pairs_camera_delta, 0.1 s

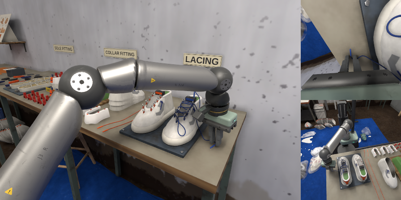R 223 139 618, 13 88 46, -66 -27 70, 12. Base. Camera 374, 0 -93 -36

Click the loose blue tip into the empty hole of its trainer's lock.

position x=-1 y=+6 z=+3 rotation rx=+0.0 ry=-0.2 rz=+0.0
